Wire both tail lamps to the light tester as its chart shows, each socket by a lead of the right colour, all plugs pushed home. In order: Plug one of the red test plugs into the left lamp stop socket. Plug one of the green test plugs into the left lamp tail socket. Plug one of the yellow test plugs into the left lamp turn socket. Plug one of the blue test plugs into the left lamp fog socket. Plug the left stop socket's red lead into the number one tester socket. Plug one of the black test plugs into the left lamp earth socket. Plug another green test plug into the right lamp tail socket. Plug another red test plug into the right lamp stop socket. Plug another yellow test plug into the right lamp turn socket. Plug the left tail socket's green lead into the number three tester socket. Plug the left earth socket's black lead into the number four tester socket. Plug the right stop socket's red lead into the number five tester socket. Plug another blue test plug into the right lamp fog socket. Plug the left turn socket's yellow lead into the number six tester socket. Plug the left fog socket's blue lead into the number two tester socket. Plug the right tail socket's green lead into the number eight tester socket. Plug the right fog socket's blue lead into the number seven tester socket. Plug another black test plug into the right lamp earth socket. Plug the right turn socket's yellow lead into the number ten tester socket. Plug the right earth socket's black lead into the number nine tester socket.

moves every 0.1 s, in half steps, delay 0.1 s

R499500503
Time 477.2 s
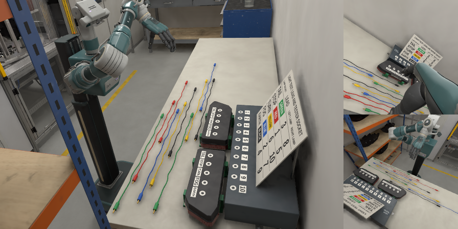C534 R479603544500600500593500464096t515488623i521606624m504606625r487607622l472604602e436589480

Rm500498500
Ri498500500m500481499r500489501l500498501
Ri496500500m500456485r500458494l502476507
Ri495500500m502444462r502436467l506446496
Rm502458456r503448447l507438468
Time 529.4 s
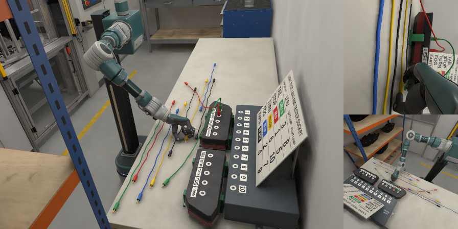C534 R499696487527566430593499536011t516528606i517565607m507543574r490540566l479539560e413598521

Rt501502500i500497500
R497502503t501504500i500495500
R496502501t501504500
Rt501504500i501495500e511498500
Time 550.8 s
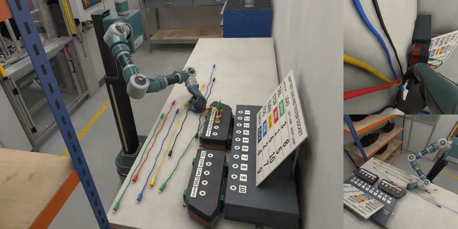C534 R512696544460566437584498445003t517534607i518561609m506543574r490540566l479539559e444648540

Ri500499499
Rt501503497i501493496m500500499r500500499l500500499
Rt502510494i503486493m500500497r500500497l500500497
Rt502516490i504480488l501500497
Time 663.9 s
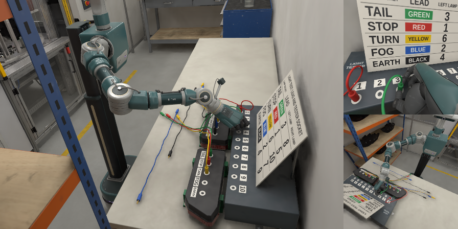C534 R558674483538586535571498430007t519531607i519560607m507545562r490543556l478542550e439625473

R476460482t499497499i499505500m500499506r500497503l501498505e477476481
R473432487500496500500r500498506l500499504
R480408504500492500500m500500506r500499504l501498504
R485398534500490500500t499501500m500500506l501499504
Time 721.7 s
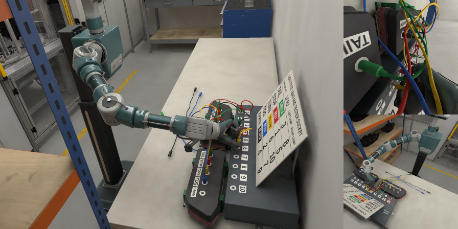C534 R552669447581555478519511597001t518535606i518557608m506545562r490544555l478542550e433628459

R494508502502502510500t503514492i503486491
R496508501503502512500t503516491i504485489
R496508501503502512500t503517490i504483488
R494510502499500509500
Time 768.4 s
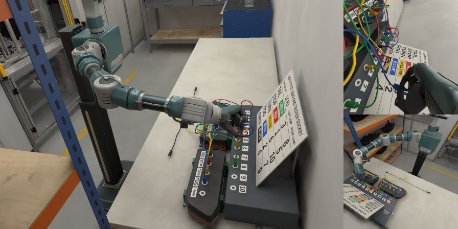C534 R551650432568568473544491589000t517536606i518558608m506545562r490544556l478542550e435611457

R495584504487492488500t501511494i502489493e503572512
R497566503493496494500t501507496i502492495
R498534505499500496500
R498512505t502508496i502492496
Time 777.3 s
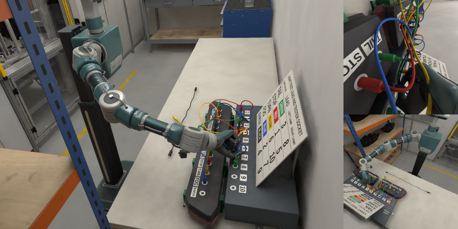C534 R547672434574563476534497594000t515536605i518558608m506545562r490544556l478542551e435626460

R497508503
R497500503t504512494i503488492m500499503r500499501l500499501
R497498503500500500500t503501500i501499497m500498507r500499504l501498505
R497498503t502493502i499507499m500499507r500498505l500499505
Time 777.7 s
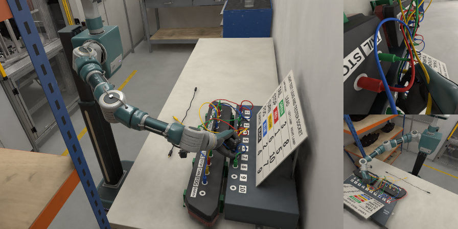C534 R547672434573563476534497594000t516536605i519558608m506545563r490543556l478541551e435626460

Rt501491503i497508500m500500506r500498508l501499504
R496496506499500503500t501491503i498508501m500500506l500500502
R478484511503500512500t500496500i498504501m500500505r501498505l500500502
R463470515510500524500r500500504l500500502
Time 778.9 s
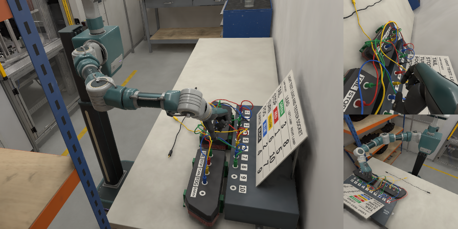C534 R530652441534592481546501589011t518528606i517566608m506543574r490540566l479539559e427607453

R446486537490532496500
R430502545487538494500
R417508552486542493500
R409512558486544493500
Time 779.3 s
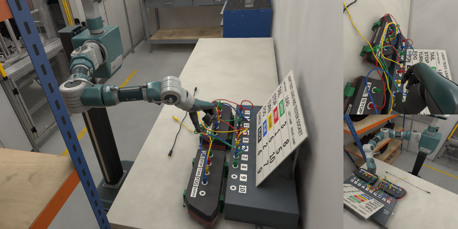C534 R518649446531589465567506574011t518528606i517566608m506543574r490540566l479539559e407604447

R401516561484548493500
R400520563483552494500
R401524561482556492500
R416540553481558490500
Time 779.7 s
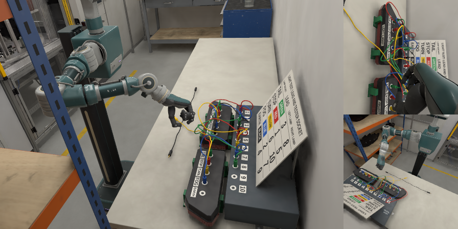C534 R498652458520582447588509547011t518528606i517566608m506543574r490540566l479539559e389605446

R433558542481558490500
R459576527482554492500e574522503
R481590516483550494500e597530506
R495596509483546494500e607544515
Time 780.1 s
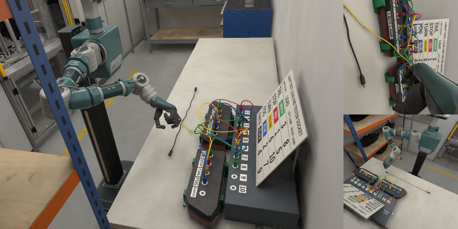C534 R483664466501574432600505507011t518528606i517566608m506543574r490540566l479539559e394608446

R500598504483542496500e601552522
R501588502488532498500e575548522
R499574503493518499500e549540519
R497544503496508500500
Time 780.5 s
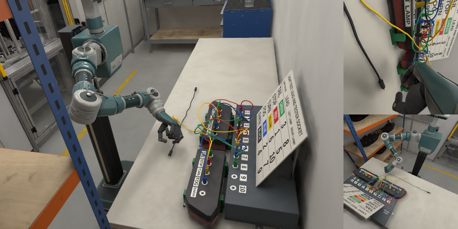C534 R482683467483567428597500478011t518528606i517566608m506543574r490540566l479539559e414618449

hold
hold
hold
hold
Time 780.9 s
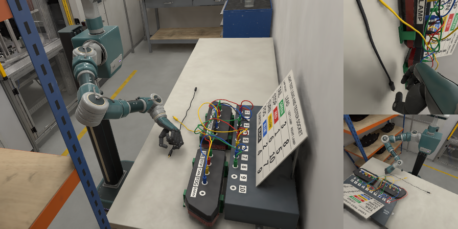C534 R481689467481566427597500474011t518528606i517566608m506543574r490540566l479539559e418621451

hold
R500500500
R502500499
hold
hold
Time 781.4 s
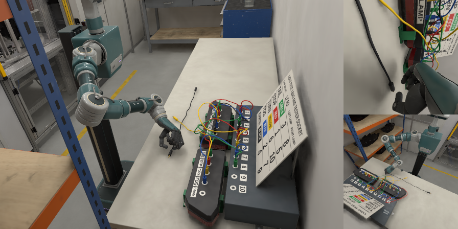C534 R482689466481566427597500474011t518528606i517566608m506543574r490540566l479539559e418621451

hold
R494516502t500501500i501498499
R494532500499498498500t500504499i501495498m500500498r500500498l500500499
R495534498t500501499i500498499m500500499r500500499l500499500
R496526500t500504499i500496499m500500498r500500499l500500499
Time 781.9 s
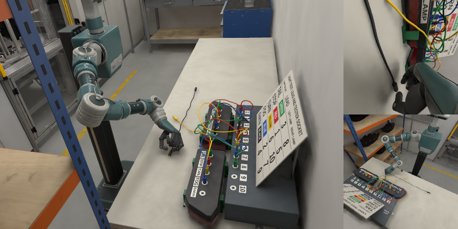C534 R481693466481566427597499475009t518529606i518564607m506543574r490540566l479540559e418622451

R496514501t500499501i500501501m500500501r500500501l500500501
Ri500501501
hold
Ri500502501
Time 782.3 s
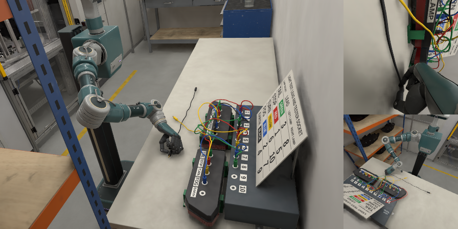C534 R481696466482566427597499475006t517531606i518563607m506543574r490540566l479539560e418624451

Rt501501501i500499501
Rt500503501i500496501
R498504501
R497504499t501504500i501495500
Ri501495500
Rt501501500
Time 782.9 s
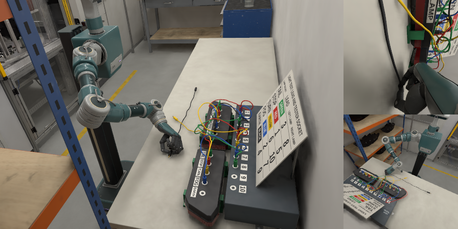C534 R482696466482566427597498475003t517534606i518560608m506543574r490540566l479539560e418624451

Rt501504497i501495497m500500499r500500499l500500499
Rt502511493i502489493m500500497r500500497l500500497
Rt502516490i503484490l501500497
Rm500500497r500500497
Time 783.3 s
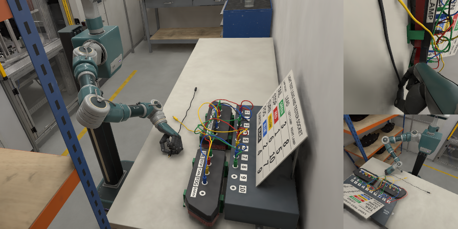C534 R482696466482566427597498475001t517535606i518559607m506543573r490540565l478539559e418624451

Rt503517491m500500497r500500497l501501498
Ri503483490m500500497l501500498
Rm500500497r500500497l500500498
Rm500500497r500500497l500500498
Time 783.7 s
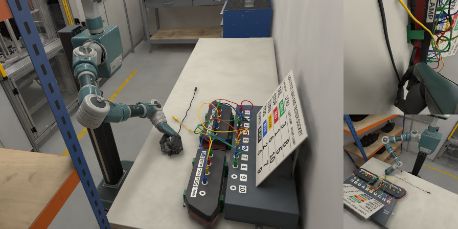C534 R482696466482566427597498475001t517535606i519559607m507543569r490540561l479540555e418624451

R496502501
R494492502m500500497r500501497l500501498
R494480502
R498466501t502516491i503485491m500501498l500501498
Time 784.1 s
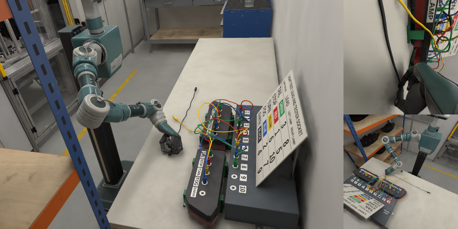C534 R481695466482566427597499475001t518535606i519558608m507543566r490540558l479540553e417624451

R499460503t501511494i502489494m500501498r499501498
R499472503t500508496i501492496
Rm500501499r499501499l500501499
Rr500502500
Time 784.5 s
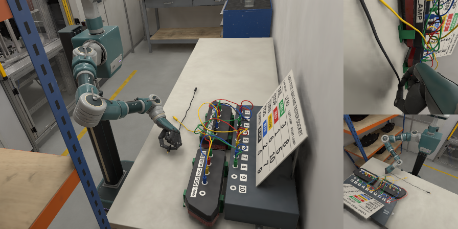C534 R481689466482566427597499475001t518535606i518558608m507544563r490542556l478541551e415621450

hold
R499498496
R490492465e467480487
R483486431e438468479
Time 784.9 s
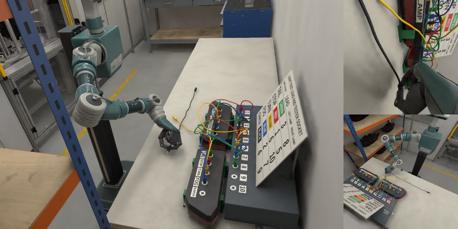C534 R481689464482566427597499475002t517535606i518558608m507545563r490543556l478542551e413620449

R478484412t501509495i502491495e424470481
R479484409502500499500t501508496i502492496e423472485
R482482410
R482478412501500497500
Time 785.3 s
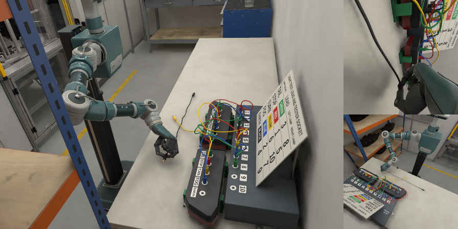C534 R477685445482566427597499475002t517535606i519558608m507545563r490543556l478542551e398613446

R483462414506504493500t501508495i501491495
R488442416515508488500t501507496i501492496
R501416437529512480500
R515398457539516474500
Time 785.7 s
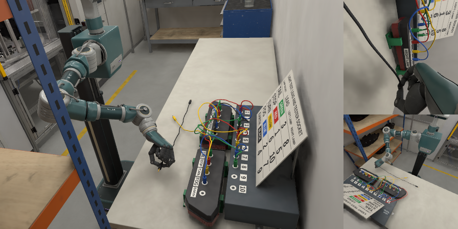C534 R474678429482571431596497472002t517535606i519558608m507545563r490543556l478542551e386610446

R536402462543520468500t501509496i501492495
R556416456545520467500t500508496
R572432448545520467500
R580442440545520467500
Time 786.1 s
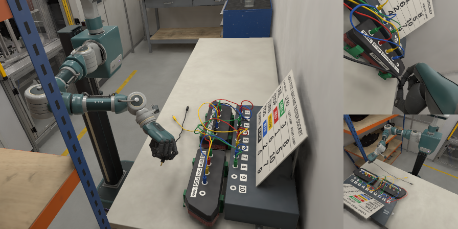C534 R482660420492591458589488457002t517535606i519558608m507545563r490543556l478542551e380606447

R583448437545520467500t501509496e562490495
R583452439545520467500t502511495i501490494
R580462442545522467500t502512493i501488493
R569482447545522467500t502514492i502487492
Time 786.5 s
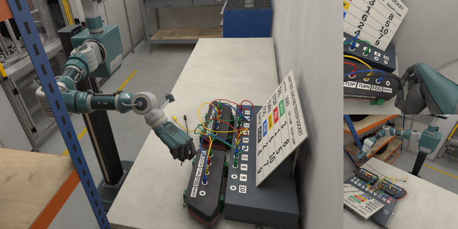C534 R500649408511599491578485440002t517535606i519558608m507545563r490543556l478542551e393605446

R546520460543520468500t502516491i503485491
R525556475542520470500t503518489i504484489
R508582488540518471500e516532502
R499592496535516473500t503519489i503483489
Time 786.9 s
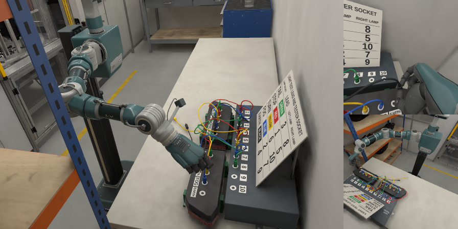C534 R512651399534592520566492425001t517535606i519558608m507545563r490543556l478542551e404608446

R494580500521512483500
R495564504510506494500t502517490i503484490
R499534507t501513493i502488493m500500499r500500499
R498512505t501509495i502491495
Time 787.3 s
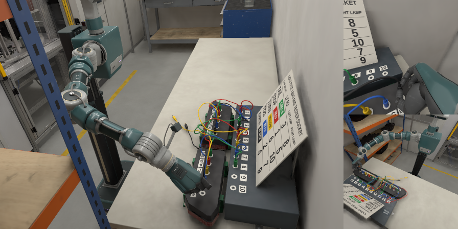C534 R513668399548582532558498419001t517535607i519558608m507545563r490543556l478542551e405614447

hold
hold
Rm500500501
hold
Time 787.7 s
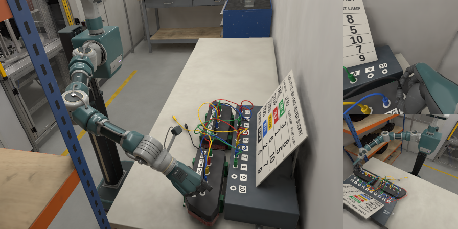C534 R513670399548582532558498419001t517535607i520557608m507545562r490543555l478542550e405615447

R497496508
hold
hold
hold
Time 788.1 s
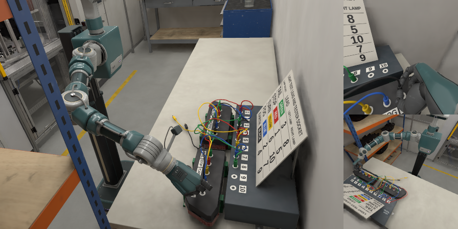C534 R512670399548582532558498419001t517535606i520557608m507545563r490543555l478542550e405615447

hold
hold
R494504500
R491510495
R492514497
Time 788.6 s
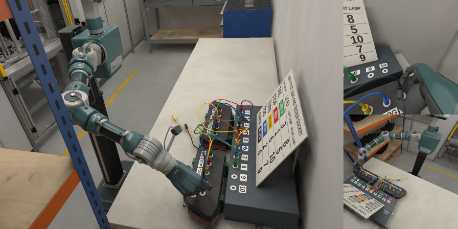C534 R512670399548582532558498419001t517535606i520557608m507545563r490543555l478542550e405615447

R496512501
R497510503
R497508503
R499506503
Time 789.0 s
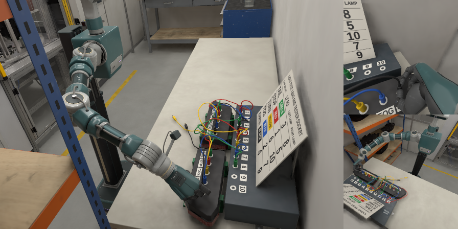C534 R511674398548582532558498419001t517535606i520557608m507545563r490543555l478542550e406617447

R499506503
Rt502509496
R497504503t502511495i500489493
R497502503t502513494i501487492
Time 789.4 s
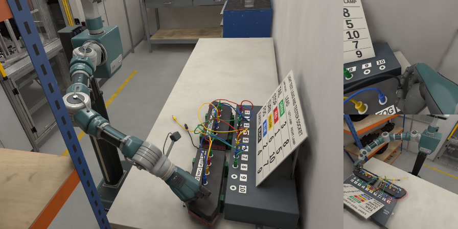C534 R511675398548582532558498419001t518535606i520557608m507545563r490543555l478542550e406618448

Rt502515492i502486491
Rt502517490i504485490
Rt502518489i504483489
R497500503t502519489
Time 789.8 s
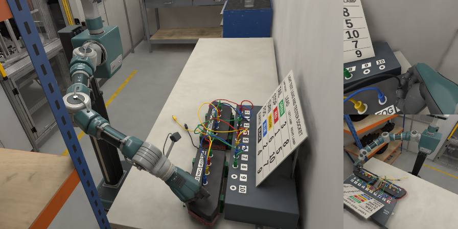C534 R511675397548582532558498419001t518535606i518557608m507545563r490543555l478542550e406618448

R497504503
R498508505i504483488
R498510505
R497512503500500500500
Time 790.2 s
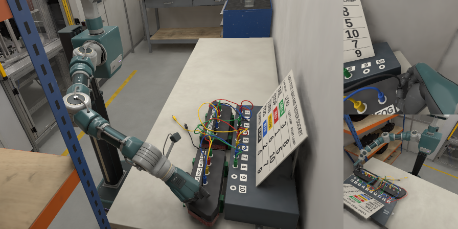C534 R511675397548582532558498419001t518535607i518557608m507545563r490543555l478542550e406618448

R497514503
R498516505
R500518504
R500518504
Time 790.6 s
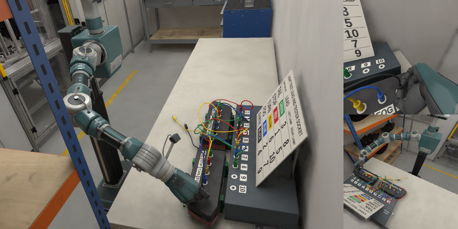C534 R511676397549581532558497419001t519535606i518557608m507545563r490543555l478542550e407619448

R500518504
R498516505
hold
R500516504
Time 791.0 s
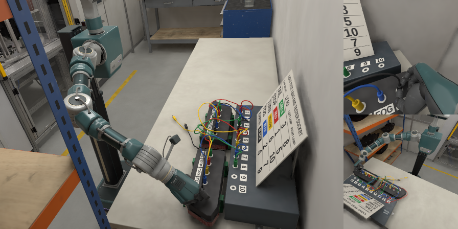C534 R511677397549581532558497419001t519535606i518557607m507545563r490543555l478542550e407620448

hold
hold
R500506504500500500500t500513493i503487492
R498498505t500504498i501496498
Rt500499500i500501500
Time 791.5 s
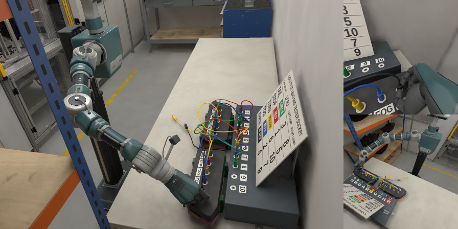C534 R511677397549581532558497418001t519534606i518557607m507545563r490543555l478542550e407620448

R498496505t500498500
Rt500498500i499503500
R497492503t500497500i499503500
R485480495t499495500i499507500m500499502r500499502l500499501
